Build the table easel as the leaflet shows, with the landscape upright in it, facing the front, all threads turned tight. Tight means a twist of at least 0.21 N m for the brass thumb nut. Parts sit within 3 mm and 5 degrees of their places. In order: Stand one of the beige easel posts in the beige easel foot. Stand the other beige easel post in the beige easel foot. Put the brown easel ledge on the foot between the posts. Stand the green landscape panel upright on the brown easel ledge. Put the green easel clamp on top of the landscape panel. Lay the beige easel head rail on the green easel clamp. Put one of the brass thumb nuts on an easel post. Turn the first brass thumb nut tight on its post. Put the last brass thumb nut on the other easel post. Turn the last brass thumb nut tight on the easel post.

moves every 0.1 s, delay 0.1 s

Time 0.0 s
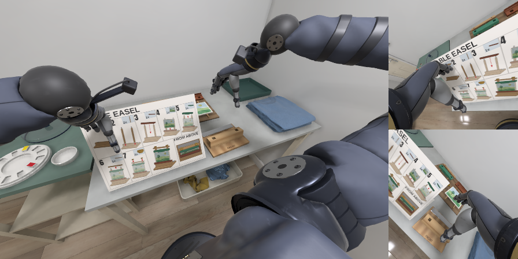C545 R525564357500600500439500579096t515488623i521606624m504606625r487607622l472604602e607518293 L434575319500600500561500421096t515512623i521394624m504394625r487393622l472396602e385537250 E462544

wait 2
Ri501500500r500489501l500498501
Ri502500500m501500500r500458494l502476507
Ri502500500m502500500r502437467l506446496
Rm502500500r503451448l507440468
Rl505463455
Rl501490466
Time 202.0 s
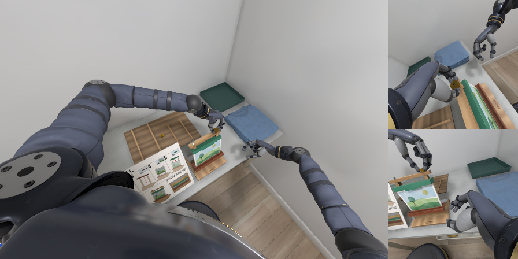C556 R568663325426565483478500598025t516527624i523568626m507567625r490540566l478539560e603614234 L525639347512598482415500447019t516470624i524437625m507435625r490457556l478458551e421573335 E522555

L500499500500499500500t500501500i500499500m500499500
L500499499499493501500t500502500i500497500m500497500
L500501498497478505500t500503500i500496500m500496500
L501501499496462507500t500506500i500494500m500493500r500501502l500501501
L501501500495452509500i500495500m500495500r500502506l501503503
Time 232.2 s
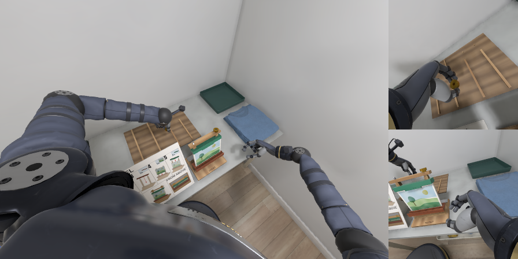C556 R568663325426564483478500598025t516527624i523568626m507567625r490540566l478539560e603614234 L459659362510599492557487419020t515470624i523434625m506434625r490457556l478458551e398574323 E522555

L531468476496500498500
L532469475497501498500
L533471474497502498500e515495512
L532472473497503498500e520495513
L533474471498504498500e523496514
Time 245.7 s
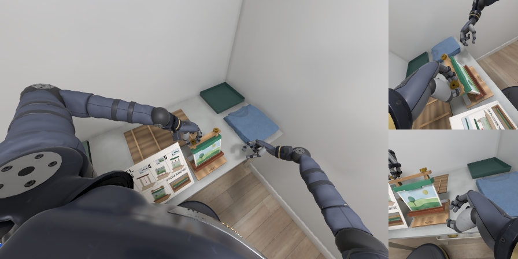C556 R568663325426565483478500598025t516527624i523568626m507567625r490540566l478539560e603614234 L496639329511598482411502454019t517470624i524436625m506435625r491460558l479460553e393566321 E522555

L501499500498483503500t500502500i500497500m500497500e499516495
L501500499496469505500t499503500i500496500m500496500e500530492
L500500500495460507500i500497500
L500500500495453509500t500502500r500500501
L501500501495447510500t499502500i500499500r500500502l500500502
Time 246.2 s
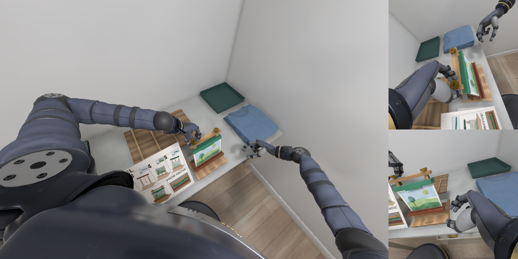C556 R568663325426565483478500598025t516527624i523568626m507567625r490540566l478539560e603614234 L496639329512598481441492420027t517474624i524432625m506431625r491460559l478460554e395574320 E522555

L502500501494445510500i500499501r500500503
L502499500494445510500t498496500i500503501m500505500r500500506l500501505
L501500500494446511500e555523516
L500500499494455510500i500505500m500505500e547507516
L500499499497473507500i500502499m500501499e529497512
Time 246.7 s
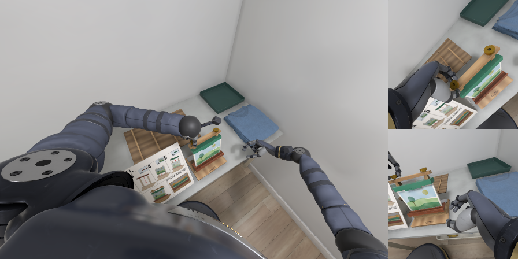C556 R568663325426565483478500598025t516527624i523568626m507567625r490540566l478539560e603614234 L496639329513598482536479409023t515472624i524435626m506434626r491460566l478461559e417589328 E522555

L500500500500498502500t501493498i499503499m500503498r499500498l501500498e505487509
L499500500503528496500t502488496i499505498m500505497r500500497e478478503
L498500500505547492500m500506498r500500497l501499497
L498499499506554490500t500488497i499507498m500507498r500500497
L499499499507555489500t499489497r500500497l500500498
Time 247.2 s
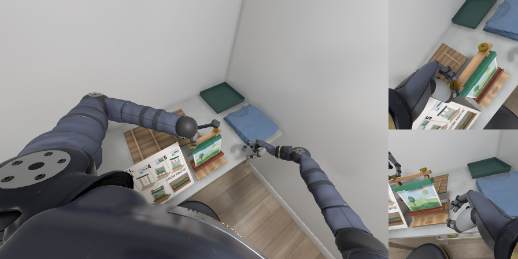C556 R568663325425564483478500598025t516527624i523568626m507567625r490540566l478539560e603614234 L496639329511598482504481402019t517470623i523437625m506435625r490460563l479460557e415582330 E522555

L499499500507555489500r500500497l500500498
L499499500506552490500r500500497l500500498
L499499500505545491500
L500499500505539492500i500505499r500499497l500499498
L500499501504531493500t499493498i500503499m500503499r500500499l500500499
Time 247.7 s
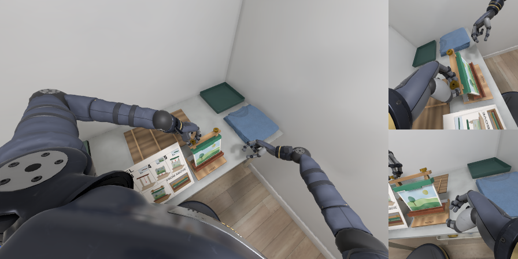C556 R568663325426565483478500598025t516527624i523568626m507567625r490540566l478539560e603614234 L496639329511598482422497437019t516470624i523437625m506435625r490460559l479460554e394571321 E522555

L500499502503519495500t500499500i500501500m500501500r500500501l500500501e499487502
L501499501500502499500t500501500i499499500m500499500
L501499500498483503500t500502500i499497500m500497500
L500500499496469506500t500503500i500496500m500496500
L500500500495461507500
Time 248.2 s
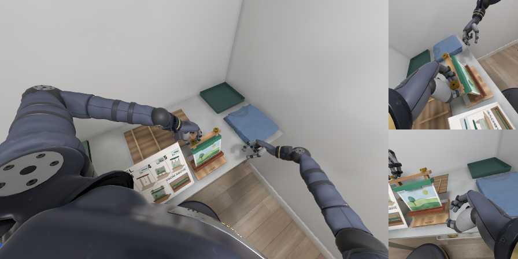C556 R568663325426565483478500598025t516527624i523568626m507567625r490540566l478539560e603614234 L496639329511598482419499442024t516473624i523435625m506433625r490460560l478460554e393567321 E522555

L501500500495453508500
L501500500494447510500t500501500i500499500r500500501l500501501
L501499501494445510500t499501500i500498500r500500502l501501502
L501500501494446511500t499501500l501501503
L501501499493446511500t499501500m500499500r500500502e555523516
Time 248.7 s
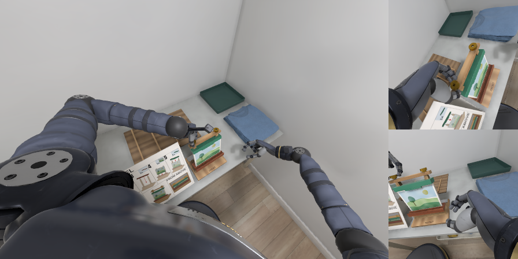C556 R568663325426565483478500598025t516527624i523568626m507567625r490540566l478539560e603614234 L496638329513597482487483402029t516475624i523432625m506431625r491460561l478461555e407580326 E522555

L501500498494455510500t499501500i500499500r500500502l500500502e548513513
L500499499497473507500r500500502l500500502e529502509
L500500500499488503500r500500502
Lr500500502
L499500499499500501500l500500501
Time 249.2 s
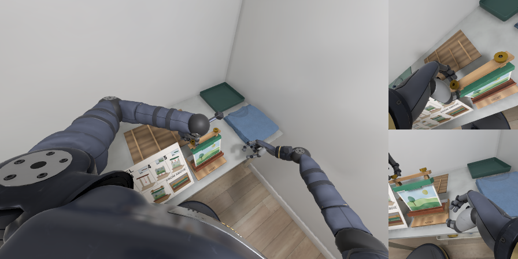C556 R568663325426565483478500598025t516527624i523568626m507567625r490540566l478539560e603614234 L496639329512598483552479417031t515476624i523430625m506430625r491460564l479461559e425587332 E522555

Lr499500501
hold
Lr500500501
hold
hold
hold
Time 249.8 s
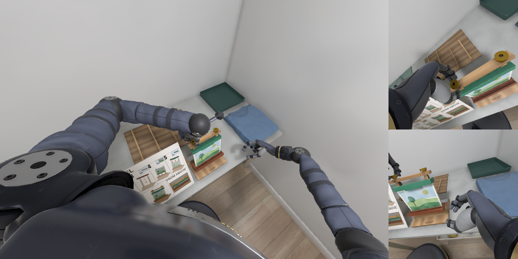C556 R568663325426564483478500598025t516527624i523568626m507567625r490540566l478539560e603614234 L496639329511598482552479417031t515476624i523430625m506430625r490460566l479461560e425587332 E522555

L499500500501503499500t500496500i500504500m500505500e498494502
L499501499501505499500e496490504
L499500499501506499500t500496500i500504500m500505500
L500500500501508498500t500497500i500504500m500501500e494490502
L500500500502524495500i500501500m500502499r500500499
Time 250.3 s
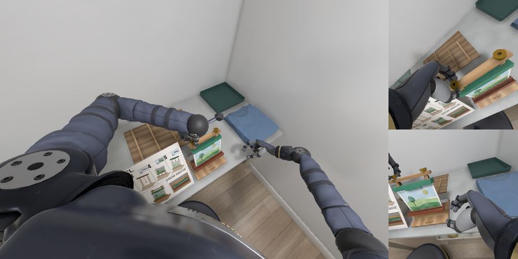C556 R568663325426565483478500598025t516527624i523568626m507567625r490540566l478539560e603614234 L496639329512598483547479414024t515472624i523434625m506434626r490460566l479461560e424584333 E522555

L499500499504541493500t500492498i500502499m500504498r500500498l500500498
L498500499506550491500t501487496i499504498m500507497r500500497l501500497
L499499500507552490500m500506498r500500497
L499499500507552490500t500488497i499506499m500507498r500500497l501499497
L499499500506551490500t499489497r500500497
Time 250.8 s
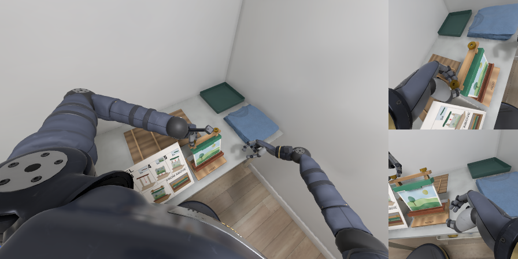C556 R568663325426565483478500598025t516527624i523568626m507567625r490540566l478539560e603614234 L496639329511598482476485404020t517470624i523435625m506435625r490460563l479461557e406575328 E522555

L499499500505546491500r500500497l500500498e473478485
L500499500505540492500r500500497l500500498
L500499501504533493500t499492498i500504499m500505498r500500499
L500499502503521495500t500498500i500501500m500501500r500500501l500500501
L500499501501506498500t500501500i500499500m500499500
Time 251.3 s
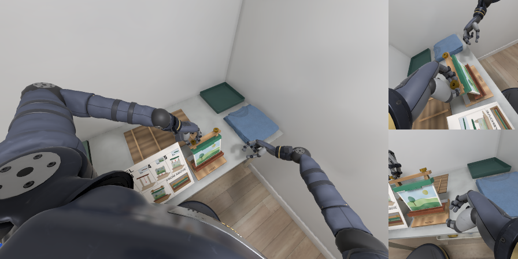C556 R568663325426565483478500598025t516527624i523568626m507567625r490540566l478539560e603614234 L496639329511598482413500450020t516471624i523436625m506435625r491460559l479460554e393565322 E522555

L500500499498486502500t500502500i500497500m500497500e497513495
L500500499496470505500t500503500i500496500m500496500e500527493
L500500500495460507500
L501499500494453509500m500498500r500500501l501500501
L502499501494448509500t499501500i500499500r500500502l500500502
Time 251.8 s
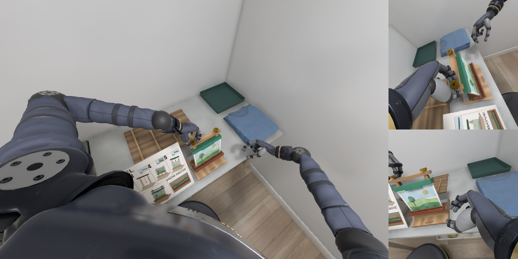C556 R568663325426565483478500598025t516527624i523568626m507567625r490540566l478539560e603614234 L496639329511598482427496432027t516474624i524432625m506431625r491460561l479460555e394573320 E522555

L502500501494447510500t499501500
L501500500494447511500t499495500i500505500m500505500r499499504l500501504
L500500500494447511500t499495500i500505500e554524516
L500500499495456509500i500505500m500505500e545513513
L501500499497473506500t500498499i500500499m500501499e528503510
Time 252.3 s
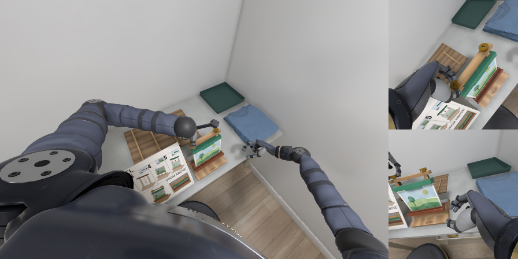C556 R568663325426565483478500598025t516527624i523568626m507567625r490540566l478539560e603614234 L496639329513597482524479405023t515472624i524434625m506433626r490460565l479461559e416587328 E522555

L500500500500498502500t502492498i499502499m500503498r500500498l500499498
L499500500503527496500t503487496i499505498m500505497r500500497l501500497
L499500500505546492500l501500497
L498499499507552490500t501488496i499508498m500506498r500500497l501499497
L499499499507553490500t500489497m500505499r500500497l501500497
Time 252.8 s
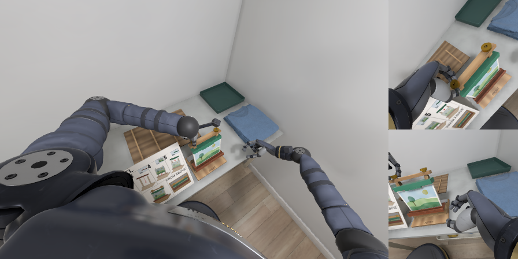C556 R568663325425564483478500598025t516527624i523568626m507567625r490540566l478539560e603614234 L496639329511598481511480403020t516470624i524434625m506435624r490460563l479461557e413584329 E522555

L500499499507554490500l500500498
L500499500506551490500r500499497l500500498e465472483
L499499500505544491500
L499499500504538492500t500488497r500499497l500499498
L500499501503530494500t500494498i500504499m500502499r500500499l500500499
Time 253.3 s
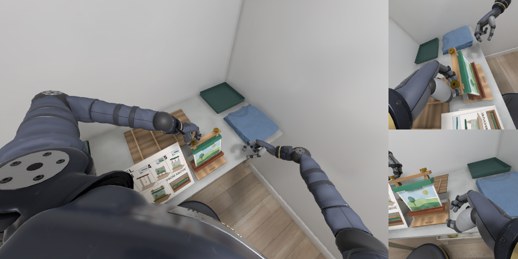C556 R568663325426565483478500598025t516527624i523568626m507567625r490540566l478539560e603614234 L496639329511598482426496433020t516470624i523434625m506435625r490459559l479460554e394571320 E522555

L500499502502518496500t501500500i500499500m500501500r500501501l500500501
L501499500500500499500t500501500i500498500m500498500
L501500499498481503500t500502500i500497500m500497500e499518494
L500500499496468506500t499502500i500497500m500497500r500500501e502530492
L500500500495459507500i500499500m500498500
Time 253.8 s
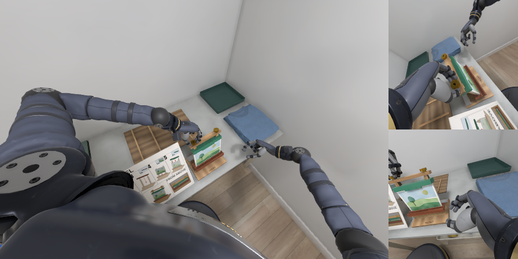C556 R568663325426565483478500598025t516527624i523568626m507567625r490540566l478539560e603614234 L496639329511598482416500446024t516472624i524432625m506434625r490460559l478460554e392570319 E522555

L501499500495452508500t500502500m500498500
L502499501495448510500l500501501
L502500501494447510500t499500500m500501500r500500503l501501503e547531518
L501500500494446510500t499496500i500504500m500504500r500500506l501501505
L500500500494447511500m500504500e555526514
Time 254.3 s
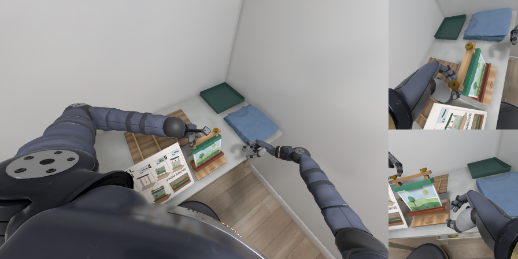C556 R568663325426565483478500598025t516527624i523568626m507567625r490540566l478539560e603614234 L496639329513597482488483402028t516474624i524431625m506431625r490460561l478461555e406587323 E522555

L500500499495459509500i500504500m500504500e543515511
L501499499497477505500i500499500m500501500
L500500500501504500500t502493498i499501499m500503498r500500498l500499499
L499500500504532495500t502487497i499504499m500505498r500500497l501500497
L498500499506548492500t502490497r500500497l501500497e454474493
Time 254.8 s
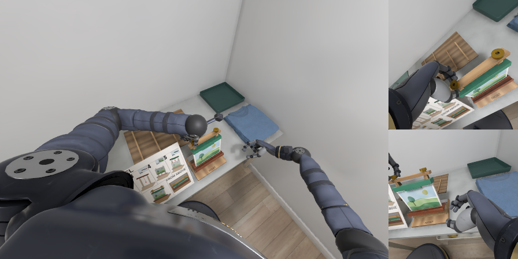C556 R567663325425564483478500598025t516527624i523568626m507567625r490540566l478539560e602614234 L496639329512598482541479411022t515471624i524434625m506434625r490460565l479461559e421593327 E522555

L498500499506553491500t500493498m500504499r500500497l501500497
L499500499506553490500t499493498i499505499r500500497
L500499500506553490500t499491497i499506498m500505498r500500497l500500498
L500499500506549490500t499490497r500500497l500500498
L499500500505543491500t499488497i500507498m500507498l500500498e479475491
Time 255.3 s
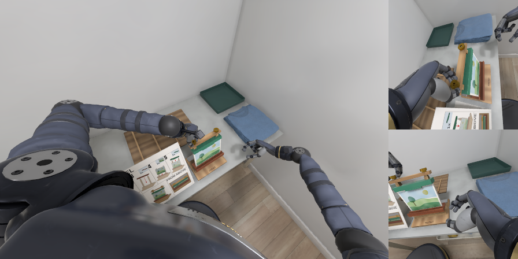C556 R568663325426565483478500598025t516527624i523568626m507567625r490540566l478539560e603614234 L496639329510598482449489414021t516470624i523434625m506434625r490460560l479461555e398580320 E522555

L499500500504538492500t499489497i500506499m500506498r500500498
L500499501503527494500t500495499i500502499m500502499r500499500
L500499501502515496500t500501500i499499500m500499500r500500501l500500501
L500499500499496500500t500502500i499498500m500498500
L500500499497476504500t500503500i499497500m500497500
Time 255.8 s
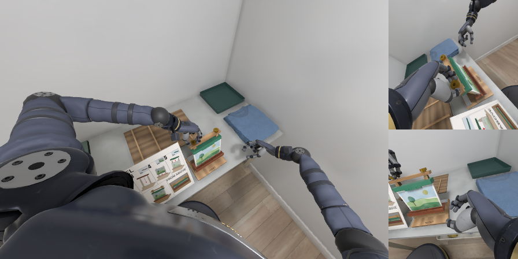C556 R568663325426565483478500598025t516527624i523568626m507567625r490540566l478539560e603614234 L496639329511598482410502457022t517471624i524434625m506434625r491460559l479461553e391571318 E522555

L501500499496465506500
L501499500495457508500i500499500
L501499501494450509500t500501500r500500502l500500501
L502500501494447510500t499502500m500499500l500500502
L502500500494447510500i500499500
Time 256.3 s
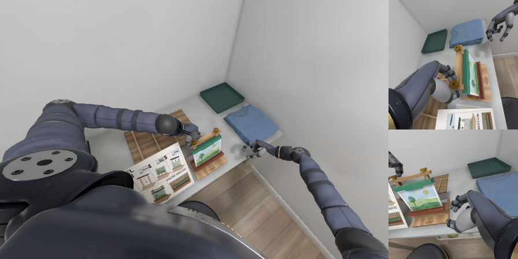C556 R568663325426565483478500598025t516527624i523568626m507567625r490540566l478539560e603614234 L496639329512598481456488411027t516474624i523431625m506431625r491460560l479461554e398581320 E522555

L501500500494447511500t499502500r500500502l500500502e554529516
L500500500494449511500e553521515
L501499500496464508500r500500502l500500502e538509511
L501499499498482504500r499500502e520500507
L499500499500493502500l501500502
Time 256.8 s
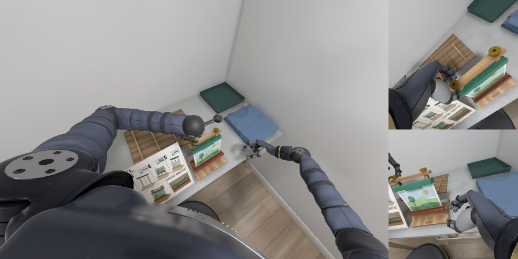C556 R568663325426565483478500598025t516527624i523568626m507567625r490540566l478539560e603614234 L496639329512598482542478412030t515476624i523430625m506430625r491460563l478461557e421593327 E522555

Lr500500502
Lr500500502l500500502
Ll500500501
L501500500
hold
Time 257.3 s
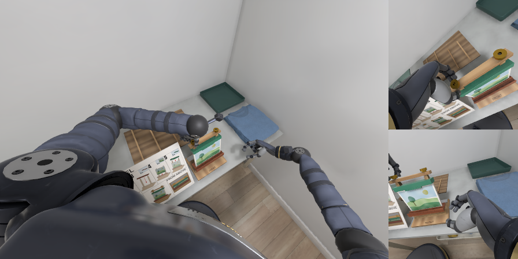C556 R568663325426565483478500598025t516527624i523568626m507567625r490540566l478539560e603614234 L496639329512598483548479415031t515476624i523430625m506430625r490460566l478461560e423593328 E522555

hold
hold
L500500500500503500500t500497500i501503500m500504500e498496502
L501500501500506499500e496491504
L501500501501506499500t500497500i500503500m500504500
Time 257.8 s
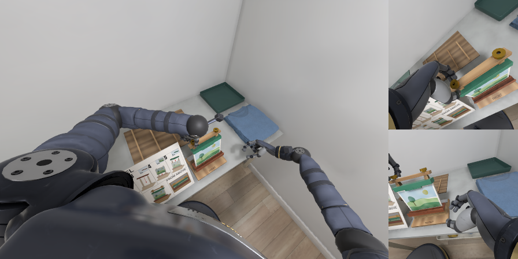C556 R568663325426565483478500598025t516527624i523568626m507567625r490540566l478539560e603614234 L496639329511598482545479413028t516475624i524432625m506432625r490460566l479461560e423592328 E522555

L500500500501507498500t499497500i500503500m500499500e493489503
L500499500502521496500i500503500
L499499499504536494500t500500501i500500501m500501500
L498500499505542492500t500497499i499500500m500504499r500500499l500500499
L498500499505544491500t501491498i499504499m500508498r500500497l501500497
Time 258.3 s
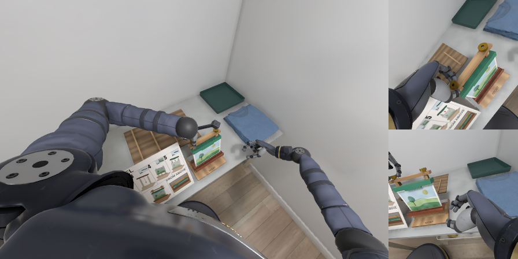C556 R568663325425564483478500598025t516527624i523568626m507567625r490540566l478539560e602614234 L496639329511598482507481402023t515472624i524435625m506433625r490460566l479461560e415585329 E522555

L499500500505544491500t501486496i499506498m500508498
L499499500506544491500r500500497l501499497
L500499500506544491500i499506499r500500497l501499497
L500500500505543492500t499487497
L499500501504538493500r500500497l500500498
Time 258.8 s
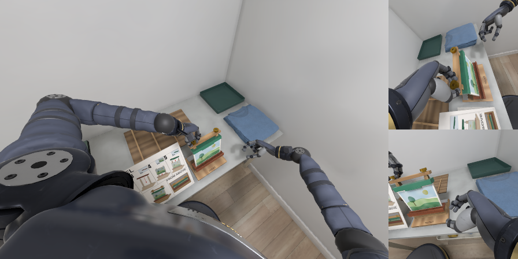C556 R568663325426564483478500598025t516527624i523568626m507567625r490540566l478539560e603614234 L496639329511598482431495428020t516471624i523436625m506435625r490460561l479460555e395575321 E522555

L499500501504533493500i500505498l500500498
L500500501503528494500t500490497i500504498m500505498
L500499501502520495500t500497499i500501499m500502499r500500501l501500500e502487505
Lt500501500i499499501m500499500l500500501
L500500500499493501500t500502500i499498501m500498500e498506497
